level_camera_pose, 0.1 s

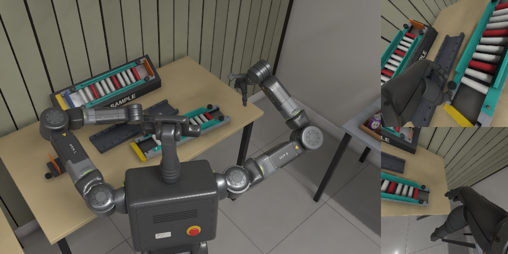R 248 993 1181, 0 100 0, -19 0 98, 96, tips 15 -12 123, 21 106 124, 4 106 125, -13 107 122, -28 104 102. L -170 1180 1141, 0 100 0, -3 0 -100, 33, tips 15 -23 124, 24 -70 126, 7 -71 125, -10 -40 66, -22 -40 59. Base. Camera 1260, 2 71 70, 100 -3 0
R562748545500600500481500598096t500500500i500500500m500500500r500500500l500500500 L458795535500600500497500400033t500500500i500500500m500500500r500500500l500500500 B500500500

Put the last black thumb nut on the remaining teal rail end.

L449788531500600500505500400034t500501500i500499500m500499500
